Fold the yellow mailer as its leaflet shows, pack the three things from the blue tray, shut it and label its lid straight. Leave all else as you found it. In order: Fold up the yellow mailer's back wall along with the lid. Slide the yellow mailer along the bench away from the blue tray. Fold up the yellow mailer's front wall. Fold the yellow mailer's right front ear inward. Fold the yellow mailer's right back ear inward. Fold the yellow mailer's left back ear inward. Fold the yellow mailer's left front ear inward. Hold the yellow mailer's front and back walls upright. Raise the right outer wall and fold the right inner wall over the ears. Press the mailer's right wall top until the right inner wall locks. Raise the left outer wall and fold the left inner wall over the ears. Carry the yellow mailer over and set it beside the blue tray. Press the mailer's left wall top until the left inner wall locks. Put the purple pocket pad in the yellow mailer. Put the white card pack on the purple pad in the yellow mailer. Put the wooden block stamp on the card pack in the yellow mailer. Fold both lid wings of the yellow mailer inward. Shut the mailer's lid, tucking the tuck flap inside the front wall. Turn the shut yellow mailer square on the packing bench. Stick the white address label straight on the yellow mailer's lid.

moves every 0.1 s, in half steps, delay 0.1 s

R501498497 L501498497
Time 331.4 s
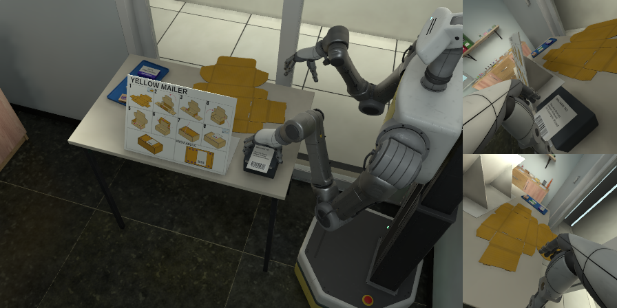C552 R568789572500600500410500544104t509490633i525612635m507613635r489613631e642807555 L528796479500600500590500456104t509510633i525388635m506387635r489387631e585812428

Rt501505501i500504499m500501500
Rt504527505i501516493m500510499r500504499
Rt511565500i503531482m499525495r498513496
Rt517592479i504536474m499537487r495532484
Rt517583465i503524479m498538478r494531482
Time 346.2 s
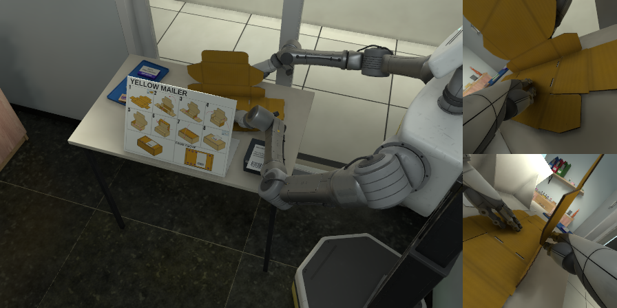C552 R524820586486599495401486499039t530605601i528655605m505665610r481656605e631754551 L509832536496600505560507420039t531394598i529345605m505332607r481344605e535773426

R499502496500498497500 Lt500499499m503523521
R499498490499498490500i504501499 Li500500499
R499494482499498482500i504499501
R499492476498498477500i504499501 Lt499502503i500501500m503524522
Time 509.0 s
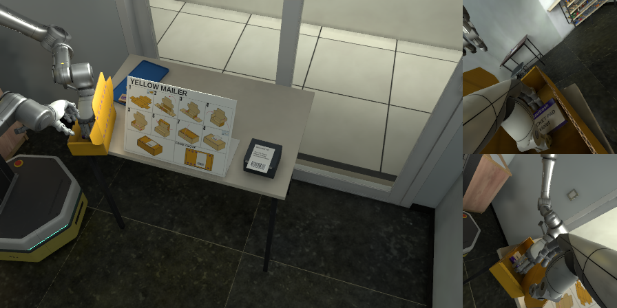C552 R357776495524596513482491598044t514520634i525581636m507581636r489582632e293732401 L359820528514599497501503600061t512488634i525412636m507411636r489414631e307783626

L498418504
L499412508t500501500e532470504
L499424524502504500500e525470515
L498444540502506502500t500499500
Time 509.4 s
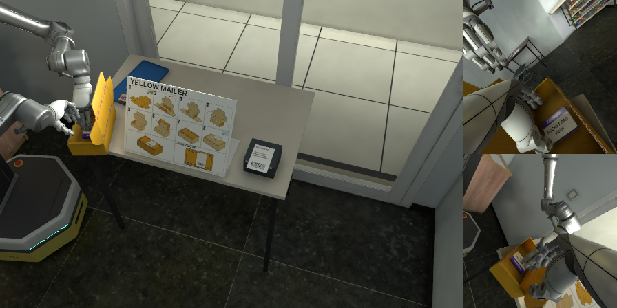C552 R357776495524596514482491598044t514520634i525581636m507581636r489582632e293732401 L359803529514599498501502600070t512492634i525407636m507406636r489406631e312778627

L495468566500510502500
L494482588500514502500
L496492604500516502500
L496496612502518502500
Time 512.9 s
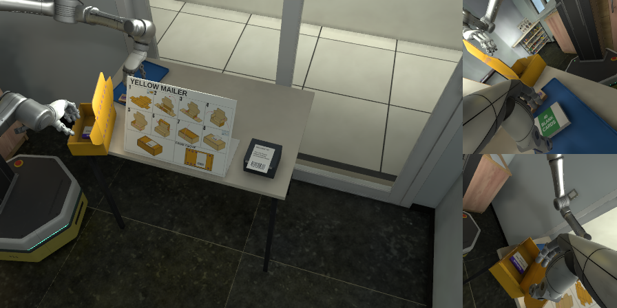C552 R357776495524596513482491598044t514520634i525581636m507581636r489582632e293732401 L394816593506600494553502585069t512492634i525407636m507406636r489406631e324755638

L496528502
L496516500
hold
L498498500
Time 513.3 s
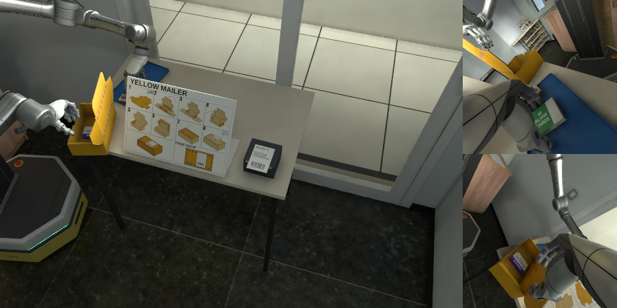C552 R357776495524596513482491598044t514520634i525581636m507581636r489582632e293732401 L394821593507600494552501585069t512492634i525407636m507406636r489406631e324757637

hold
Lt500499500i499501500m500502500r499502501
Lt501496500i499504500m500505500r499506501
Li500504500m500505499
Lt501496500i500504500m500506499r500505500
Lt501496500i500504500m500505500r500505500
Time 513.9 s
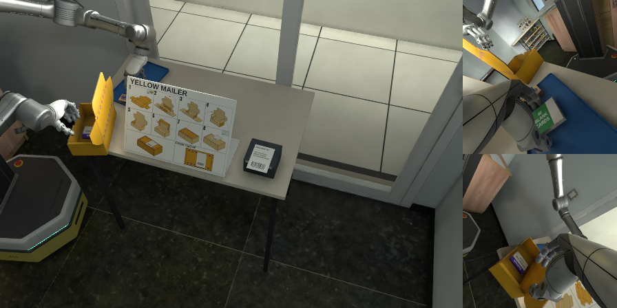C552 R357776495524596513482491598044t514520634i525581636m507581636r489582632e293732401 L394821593507600494552501585061t512488634i525410636m507411635r488411632e324757637

Lt501496500i500505500m500505500r500505500
Lt501496500i500505500m500505500r500505500
Lt501496500i500505500m500505500r500506500
Lt500501500i500506500m499500500r500506500
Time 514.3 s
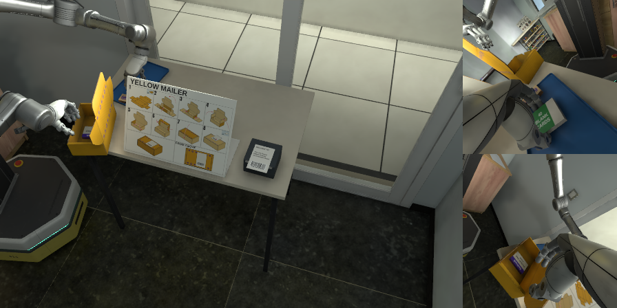C552 R357776495524596513482491598044t514520634i525581636m507581636r489582632e293732401 L394821593507600494552501585052t513485634i525416636m507417635r488417632e324757637

Li500502500m500499500r500501500
Lt501492499i500503499m500502499r500501499
Lt501484498i500505499m500505499r500502499
Lt502479497i499508498m500506499
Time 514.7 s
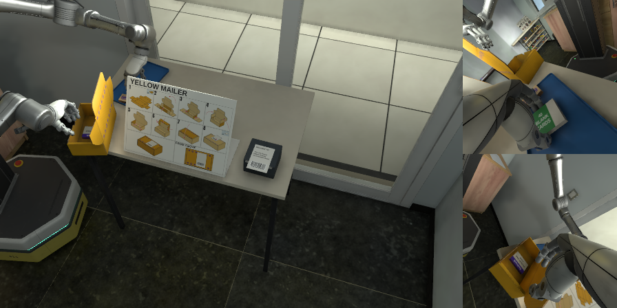C552 R357776495524596513482491598044t514520634i525581636m507581636r489582632e293732401 L394821593507600494552501585051t513485634i525418635m507418635r488419631e324757637

Lt501481497i499509498
Lt501481498i499510499m500506499
Lt501481498
Lt501481498
L498494500t501481497
L496472500t501481497
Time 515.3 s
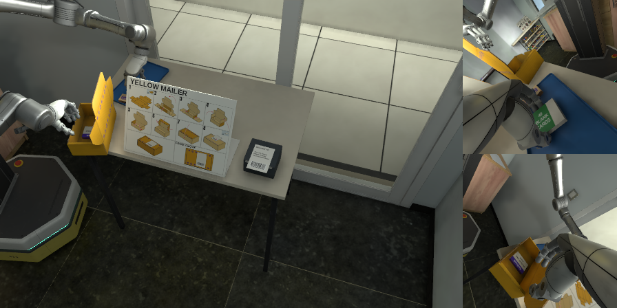C552 R357776495524596513482491598044t514520634i525581636m507581636r489582632e293732401 L394821593507600494552501585049t513483634i525418636m507418635r488419631e324757637

L494446499t501482497
L490420501t501482497i499510498
L482408500500498500500t501482497
L472420497500492500500t501482497e490476539
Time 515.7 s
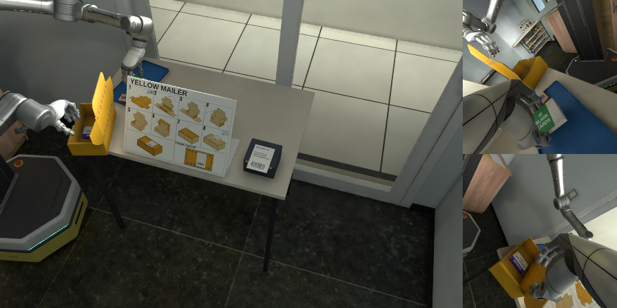C552 R357776495524596513482491598044t514520634i525581636m507581636r489582632e293732401 L393808593508600495552501585049t513483634i525418636m507418636r488420631e323754641

L462444496500486502500t501482497
L449468492500478502500t501482497
L437484487498470500500t501482497
L427490486498466500500t501482497m500507498
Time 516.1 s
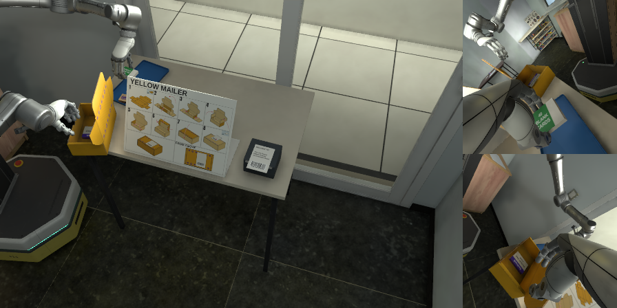C552 R357776495524596513482491598044t514520634i525581636m507581636r489582632e293732401 L382798591508600497537500593049t513483634i525418636m507418636r488420631e314753655

L421492483498464502500t501482497
L422494479498464502500t501482497
L428496474498466500500t501481496
L440496457498472500500t501481496
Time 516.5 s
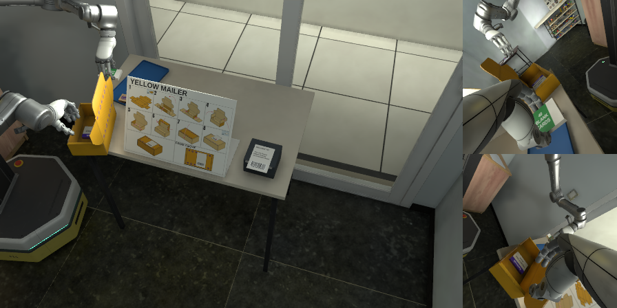C552 R357776495524596513482491598044t514520634i525581636m507581636r489582632e293732401 L368797588509600498515501599049t513483634i525418636m507418635r488420631e302756663

L453496438500478502500t501481497
L469498418500486502500t501482497
L485500402t501482497
L492500392t501482497
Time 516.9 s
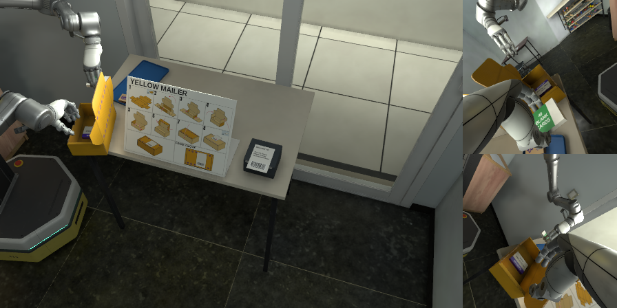C552 R357776495524596513482491598044t514520634i525581636m507581636r489582632e293732401 L359797573509600499500501600049t513483634i525418636m507418635r488420631e299761663

L496500391t501481497
L498498391t500482497
L498498393t500482497i500510498
L495500397t500482497
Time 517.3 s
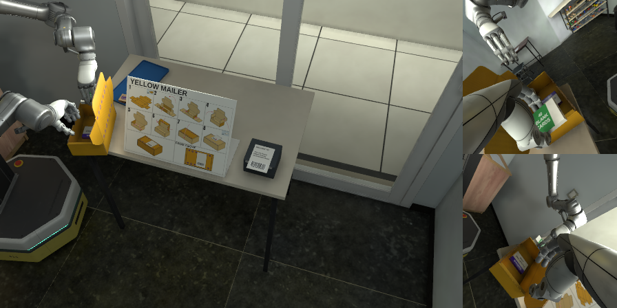C552 R357776495524596513482491598044t514520634i525581636m507581636r489582632e293732401 L359797549508600499500501600049t513483634i525418636m507418635r488420631e309767647

L497504403498498498500t500481497
L498512423t500481497
L498528447t500482497
L497550472t500482497e489530469
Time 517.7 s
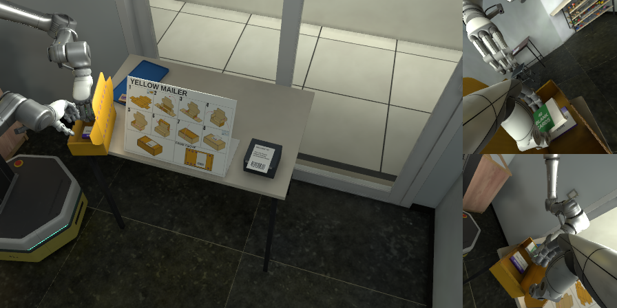C552 R357776495524596513482491598044t514520634i525581636m507581636r489582632e293731401 L359799530509600499500501600049t513483634i525419635m507418635r488420631e316771631

L497566490t500482497e478534479
L498568498t500481497r501502500
L498560502t500481497
L498544504t500482497
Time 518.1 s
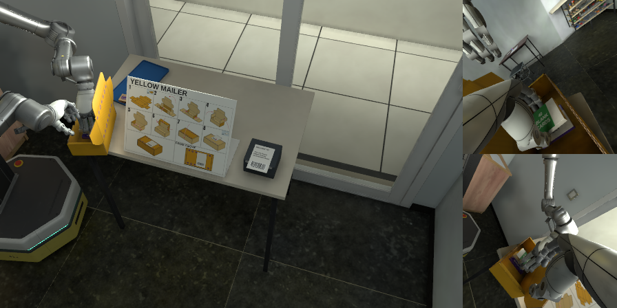C552 R357776495524596513482491598044t514520634i525581636m507581636r489582632e293731401 L359813527509600499500501600049t513483634i525419635m507418635r489420631e313777626

L498528502t500482497r500502500
L500512502t501482497
Lt501481497
Lt501481498
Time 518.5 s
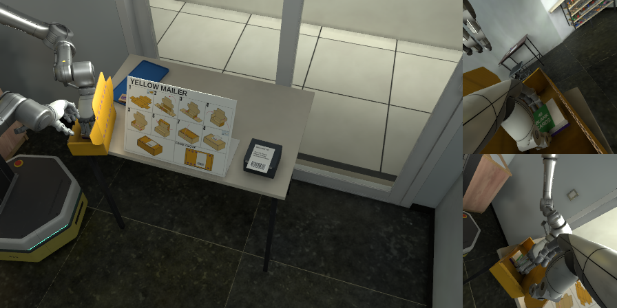C552 R357776495524596513482491598044t514520634i525581636m507581636r489582632e293732401 L359818527509600499500501600049t513484634i525419635m507419635r489419631e310780626

Lt501481498
Lt501486498i499507499m499504499r500502500
Lt500495500i500502500m500502500r500501500
L498500502t500500499i500499500m500499500r500499500
L498498502t500501500
Li500499500m500499500r500499500
L500494504t500501500i500499500m500499500r500499500
L498488504t500502500i500497500m500497500r500497500
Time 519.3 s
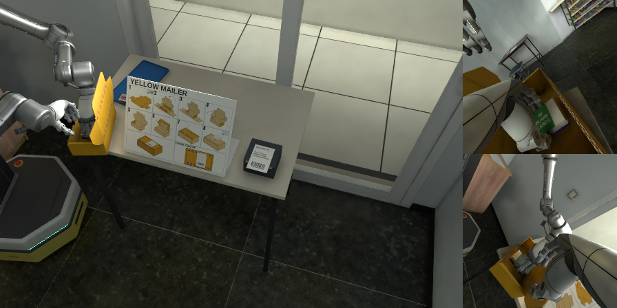C552 R357776495524596513482491598044t514520634i525581636m507581636r489582632e293732401 L359818527509600499500501600053t513486634i525417635m507417635r489418632e310780626

L498466502t500503500i500497500m500497500r500497500
L498442502t500501500i500497500m500496500r500496500
L499426508500502500500t500499500i500498500r500496500
L498422516
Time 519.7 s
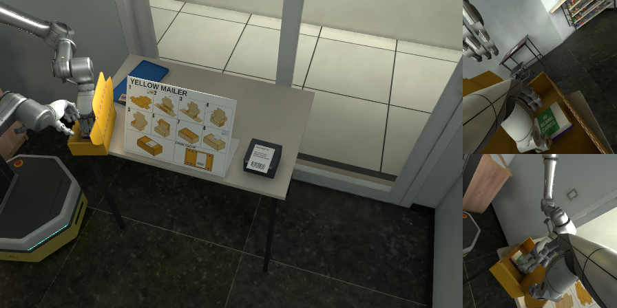C552 R357776495524596513482491598044t514520634i525581636m507581636r489582632e293732401 L359809528509600499500501600059t512488634i525414635m507413635r489414632e314776628

L498436532500504502500t500498500
L498458552498506502500
L497478578496508504500i499499500
L497492600496510504500e469482575
